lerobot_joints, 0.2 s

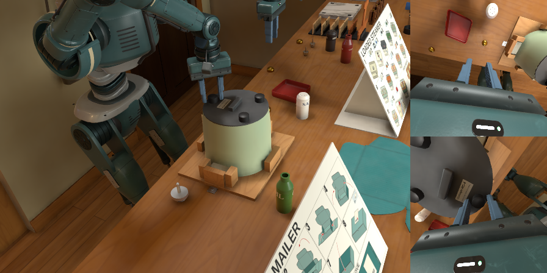R joints 132 9 -130 111 -54 52 123, 371 -31 190, 0 0 -100, -75 -67 0, 38. L joints 106 58 -94 108 -79 97 -130, 426 268 255, -1 1 -100, 0 -100 -1, 30. Torso joints 395. Base. Camera 882 -836 761, -45 66 -60, 86 50 -10
{"right_j1.pos": 131.5, "right_j2.pos": 9.1, "right_j3.pos": -130.0, "right_j4.pos": 111.4, "right_j5.pos": -54.2, "right_j6.pos": 51.9, "right_j7.pos": 122.7, "right_grip.pos": 34, "left_j1.pos": 105.7, "left_j2.pos": 58.5, "left_j3.pos": -93.7, "left_j4.pos": 108.3, "left_j5.pos": -79.0, "left_j6.pos": 97.3, "left_j7.pos": -129.8, "left_grip.pos": 28, "t1.pos": 394.9, "forward.pos": 0.0, "left.pos": 0.0, "turn_left.pos": 0.0}

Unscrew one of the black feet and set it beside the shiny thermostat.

{"right_j1.pos": 132.4, "right_j2.pos": 8.4, "right_j3.pos": -131.0, "right_j4.pos": 111.4, "right_j5.pos": -52.9, "right_j6.pos": 51.0, "right_j7.pos": 128.8, "right_grip.pos": 34, "left_j1.pos": 105.7, "left_j2.pos": 58.4, "left_j3.pos": -93.7, "left_j4.pos": 108.3, "left_j5.pos": -79.0, "left_j6.pos": 97.3, "left_j7.pos": -129.8, "left_grip.pos": 28, "t1.pos": 394.9, "forward.pos": 0.0, "left.pos": 0.0, "turn_left.pos": 0.0}
